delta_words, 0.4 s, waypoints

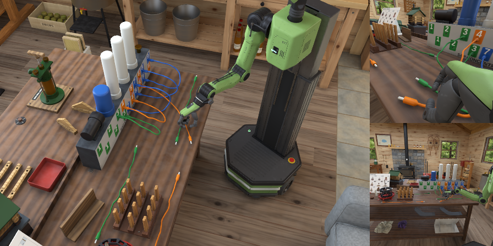R 17 1507 1235, -1 86 -51, -98 -11 -17, 9, tips 17 30 106, 18 64 107, 6 43 74, -10 40 66. Base. Camera 2345, 0 76 65, 100 0 0

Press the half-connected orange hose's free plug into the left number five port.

R right 4 down 12 near 16 tipright 2 close 1t500500500i500500500m500500501r500500500 B500500500
